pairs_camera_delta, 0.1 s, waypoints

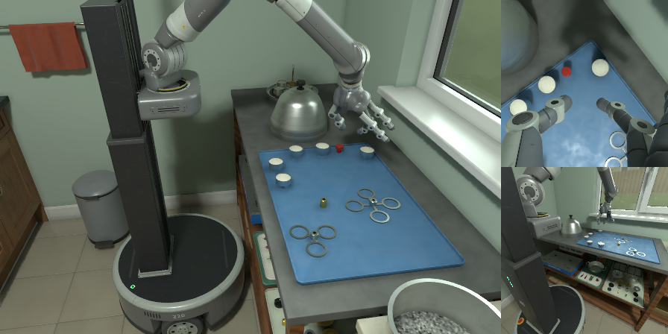R 346 -137 1267, 20 64 74, 84 27 -46, 41, tips 0 -33 176, 30 124 157, 0 31 178, -30 125 157. Base. Camera 1508, -2 -84 -54

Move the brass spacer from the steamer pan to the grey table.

position x=-14 y=-72 z=+68 rotation rx=+0.2 ry=-0.3 rz=+0.0 grip=-1 thumb thumb_x=+0 thumb_y=-1 thumb_z=+0 index index_x=+0 index_y=+0 index_z=+0 middle middle_x=+0 middle_y=+0 middle_z=+0 ring ring_x=+0 ring_y=+1 ring_z=+0 | base forward=+0 left=+0 turn_left=+0.0
